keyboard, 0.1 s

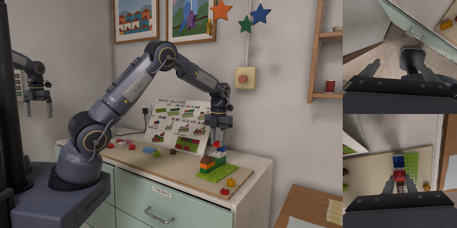R 200 280 915, 0 100 0, 76 0 -65, 31. L -646 188 1061, 0 100 0, 98 0 -21, 110. Base. Camera 400, 0 17 99, 100 0 0

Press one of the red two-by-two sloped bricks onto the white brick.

R> x30
